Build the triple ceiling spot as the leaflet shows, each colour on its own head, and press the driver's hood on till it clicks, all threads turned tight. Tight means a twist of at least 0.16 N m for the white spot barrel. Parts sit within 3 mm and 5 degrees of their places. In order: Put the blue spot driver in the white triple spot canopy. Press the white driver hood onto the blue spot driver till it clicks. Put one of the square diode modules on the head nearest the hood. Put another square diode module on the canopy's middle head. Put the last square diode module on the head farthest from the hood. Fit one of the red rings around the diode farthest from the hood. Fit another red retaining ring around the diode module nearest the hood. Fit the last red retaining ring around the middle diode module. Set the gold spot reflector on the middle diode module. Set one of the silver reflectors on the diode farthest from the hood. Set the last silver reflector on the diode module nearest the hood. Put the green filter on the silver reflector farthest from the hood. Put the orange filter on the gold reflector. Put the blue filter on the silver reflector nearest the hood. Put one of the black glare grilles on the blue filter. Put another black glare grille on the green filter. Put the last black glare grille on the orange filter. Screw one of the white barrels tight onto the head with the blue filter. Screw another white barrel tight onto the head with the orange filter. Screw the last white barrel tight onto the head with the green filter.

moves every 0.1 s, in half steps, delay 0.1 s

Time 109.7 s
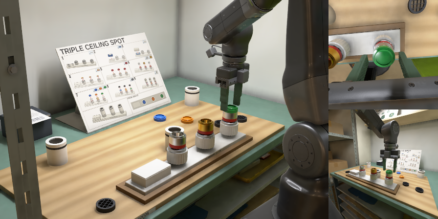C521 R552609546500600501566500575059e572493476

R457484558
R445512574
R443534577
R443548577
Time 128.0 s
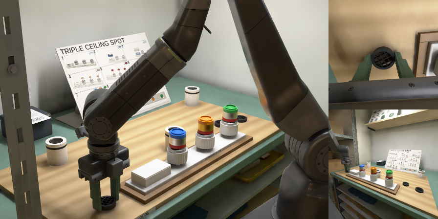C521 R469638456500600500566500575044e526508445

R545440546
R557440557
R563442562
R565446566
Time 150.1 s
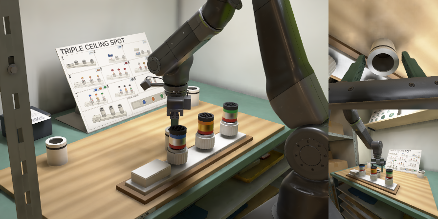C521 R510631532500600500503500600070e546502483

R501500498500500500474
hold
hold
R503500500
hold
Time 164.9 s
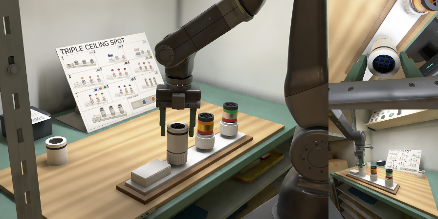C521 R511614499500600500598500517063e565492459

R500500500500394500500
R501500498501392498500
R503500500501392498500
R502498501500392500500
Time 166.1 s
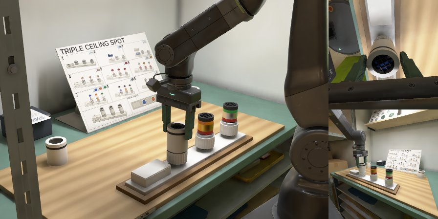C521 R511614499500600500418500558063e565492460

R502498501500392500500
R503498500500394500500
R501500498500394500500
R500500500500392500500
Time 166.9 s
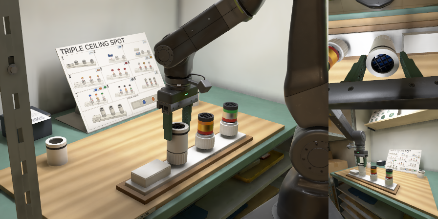C521 R510614499500600500437500423063e564492460

R501500498
hold
R501500498502500501496
hold
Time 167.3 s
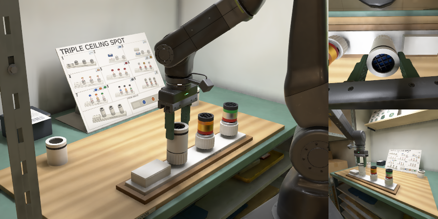C521 R511614499500600500440500420055e565492460

hold
R501500498500546500500
R501500498500592500500
R501500498500608500500
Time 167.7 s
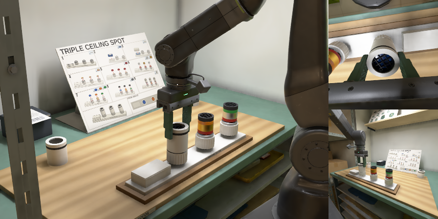C521 R511614499500600500423500436055e565492460

R501500498500608500500
R501500498500608500500
R500500497500610500500
R500500497500610500500
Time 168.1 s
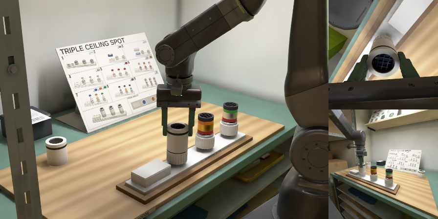C521 R511614499500600500402500522055e565492459

R498500499500610500500
R498500499500610500500
R498500499500610500500
R498500499500610500500
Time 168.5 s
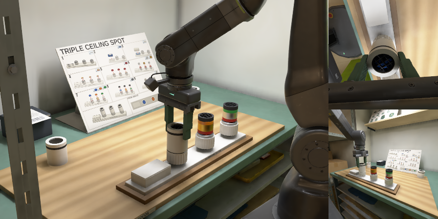C521 R511614499500600500450500586055e565492459

R498500499500608500500
R498500499500608500500
R497500500500610500500
R497500500499610502500
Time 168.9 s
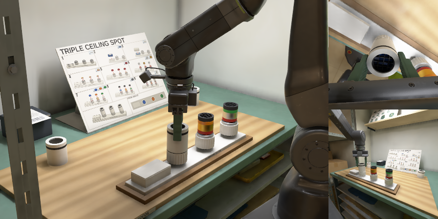C521 R511614499500600500529500596055e565492460

R497500500499610502500
R497500500500610500500
R497500500500610500500
R499500502500610500500
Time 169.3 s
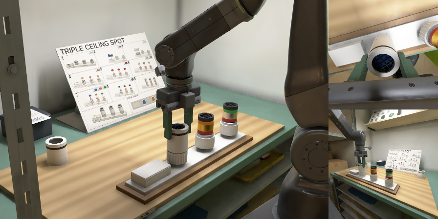C521 R511614499500600500590500544055e565492460

R499500502502608501500
R499500502502608501500
R499500502500610500500
R499500502500610500500
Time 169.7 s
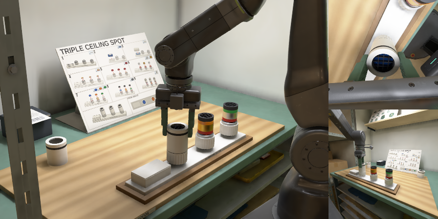C521 R511615499500600500594500465055e564492460

R499500502500608500500
R500500500500608500500
R502500501500608500500
R502500501500608500500
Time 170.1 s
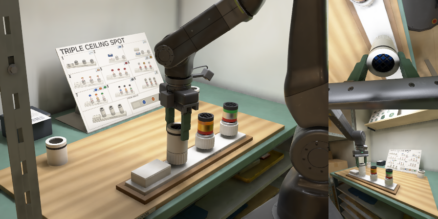C521 R511615499500600500538500407055e564492460

R502500501500600500510
R500500500500566500508
R500500500500522500500
R502500501500464500500
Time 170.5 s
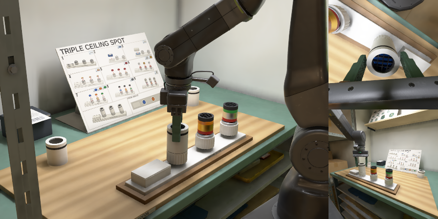C521 R510615499500600500490500401065e564492460

R503500500500420500500
R501500498500400500500
R501498498500396500500
R500498500500396500500
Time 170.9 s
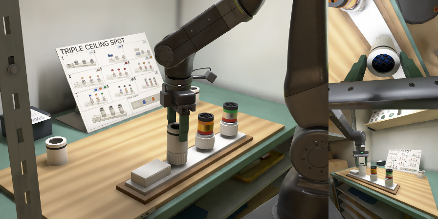C521 R511615499500600500555500416063e564492460

R502500501500398500500
R502500501500398500500
R501500498500398500500
R501500498500396500500
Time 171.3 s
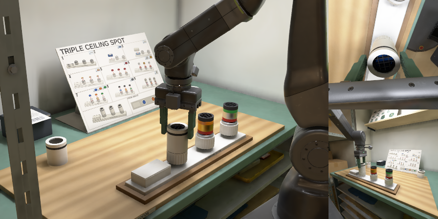C521 R511615499500600500595500470063e564492460

R502500501500396500500
R502498501500398500500
R500498500500398500500
R501500498500396500500
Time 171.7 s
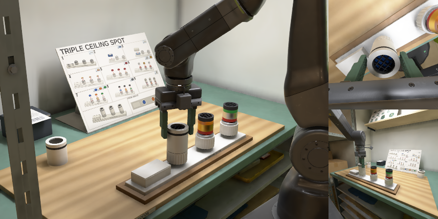C521 R511615499500600500589500546063e564492460

R501500498500396500500
R500500500500398500500
R502500501500398500500
R502500501500398500500
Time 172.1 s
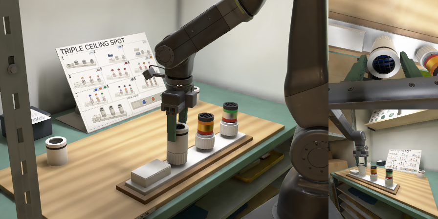C521 R510615499500600500531500595063e564492460

R501498498500398500500
R501498498500396500500
R500500500500396500500
R502500501500398500500
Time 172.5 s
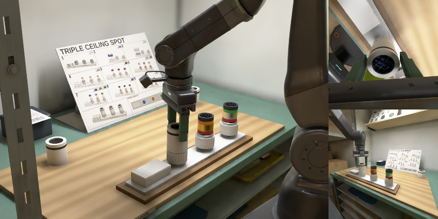C521 R510615499500600500455500589063e565492460

R502500501500398500500
R503498500500396500500
R501498498502396501500
R500500500502398501500
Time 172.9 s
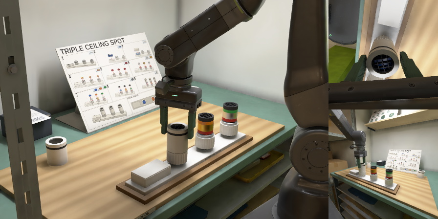C521 R511615499500600500402500522063e565492460

R500500500500398500500
R500500500500398500500
R503498500500404500488
R503498500500436500500
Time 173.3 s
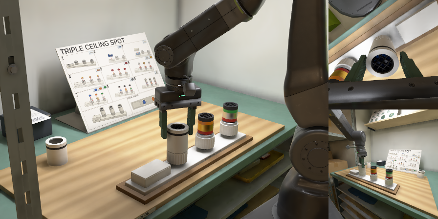C521 R511615499500600500414500449063e564492460

R500500500500472500500
R500500500
hold
hold
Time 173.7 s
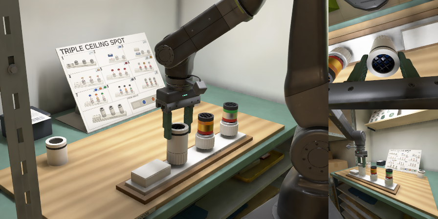C521 R511615499500600500421500438055e564492460

R500500500500500500494
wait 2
R500500500500542500500
R500500500500584500500
R500500500500600500500
R500500500500600500500
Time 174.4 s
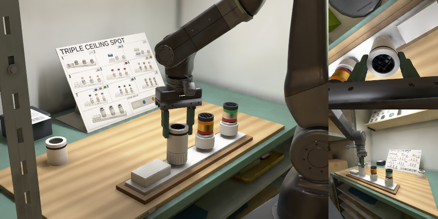C521 R511615499500600500403500474055e564492460

R500500500500600500500
R500500500500600500500
R500500500500600500500
R498500499500602500500
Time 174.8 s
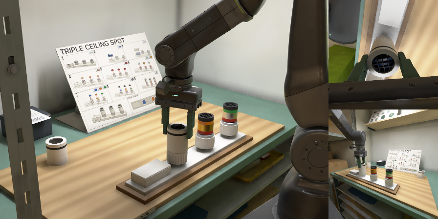C521 R511615499500600500412500548055e564492460

R498500499500602500500
R498500499500600500500
R500500500500600500500
R500500500500600500500
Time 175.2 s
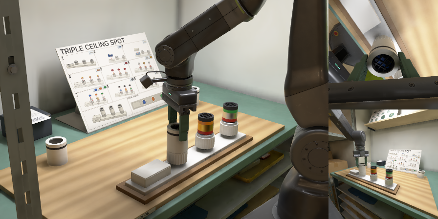C521 R511615499500600500470500595055e564492460

R500500500500600500500
R500500500500596500500
R500500500500572500500
R500500500500546500500
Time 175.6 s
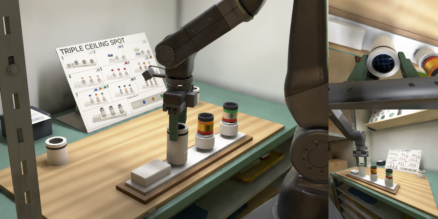C521 R511615499500600500545500589055e565492460

R500500500500536500500
R500500500500534500500
R500500500500532500500
R500500500500538500500
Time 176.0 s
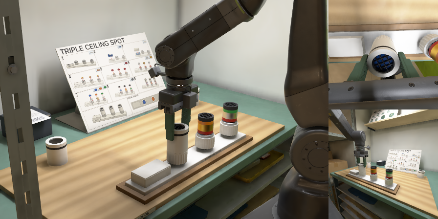C521 R511615499500600500566500575055e565492460

R500500500500562500500
R500500500500582500500
R500500500500578500500
R500500500500564500500
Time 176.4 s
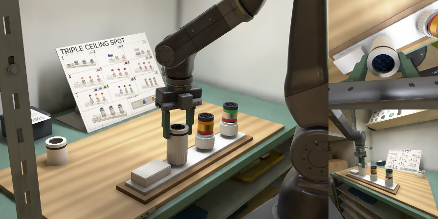C521 R511615499500600500595500531055e564492460

R500500500500556500500
R500500500500554500500
R500500500500556500500
R500500500500554500500
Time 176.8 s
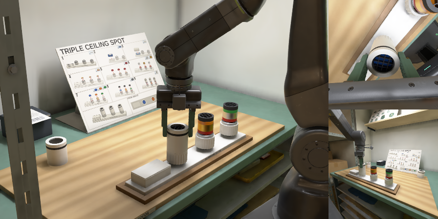C521 R511615499500600500600500490055e564492460

R500500500500498500500
hold
hold
hold
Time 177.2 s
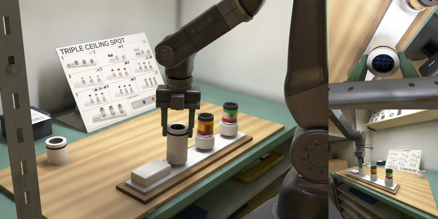C521 R511615499500600500599500490056e564492460

hold
R500500500500514500500
R500500500500532500500
R500500500500542500500
R500500500500540500514
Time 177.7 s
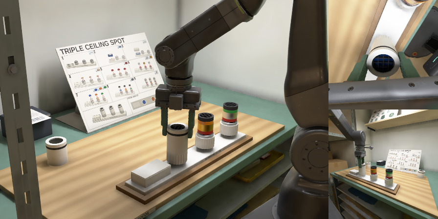C521 R511615499500600500596500473055e564492460

R500500500500528500500
hold
hold
hold
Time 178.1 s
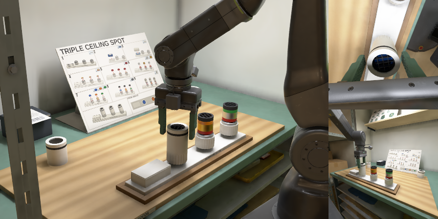C521 R510615499500600500592500461070e564492460

R503498500
hold
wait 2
R501480498
R500456500500498500500
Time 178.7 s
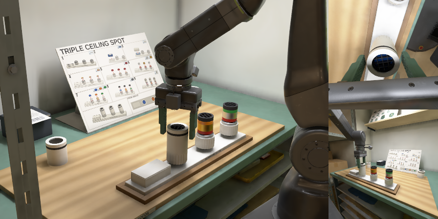C521 R511614499500600500592500461070e566492459

R494432501502484501500
R482422504500470500500
R455432507500464500500
R427452511500464500500
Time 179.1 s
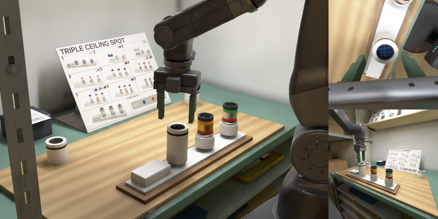C521 R508600499500600500597500475070e571491457

R409480512500462500500
R403502513500462500500
R405518514500464500500
R406524512500464500500
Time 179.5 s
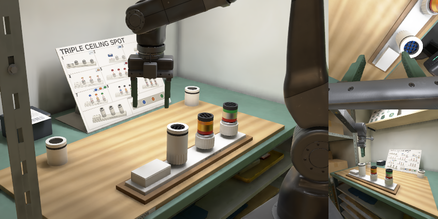C521 R490596502500600500600500500070e560493460

R406528512499462502500
R408530514499462502500
R408532514500464503500
R409530512502464501500
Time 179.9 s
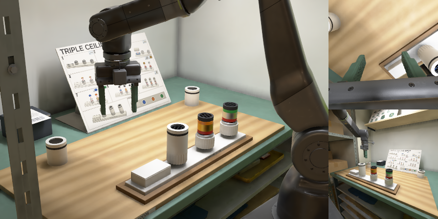C521 R467603505500600500595500532070e536502466

R409528512502464501500
R409530512499464502500
R410530513499462502500
R412530514500462503500
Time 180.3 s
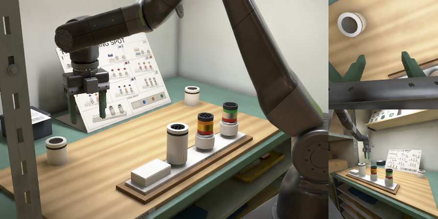C521 R449609507500600500584500554070e523511469

R423530510502464501500
R437528508502464501500
R456524505500462503500
R475520504499466502500
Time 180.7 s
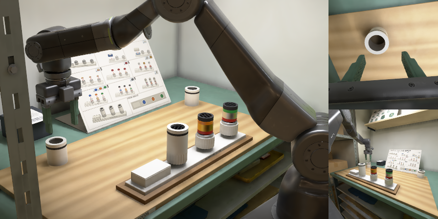C521 R430617510500600500563500578070e507526472

R490512503500480500500
hold
hold
hold
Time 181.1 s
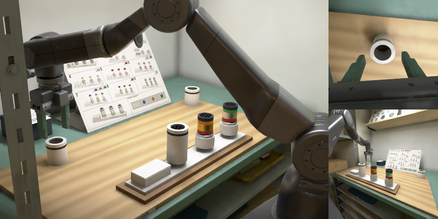C521 R427619511500600500553500585070e506528473

hold
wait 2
R506496499
hold
hold
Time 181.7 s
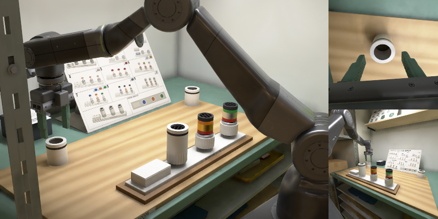C521 R428619510500600500553500585070e506527472

hold
R503520500
R501540498
R501544498
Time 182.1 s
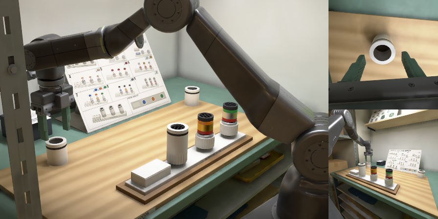C521 R428623510500600500553500585070e505529473

R501536498
R503528500
R503522500499500502474
hold
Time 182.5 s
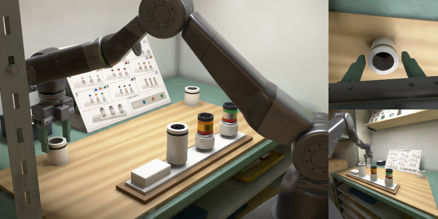C521 R427630510500600500553500585070e503532473

R503502500
hold
hold
hold
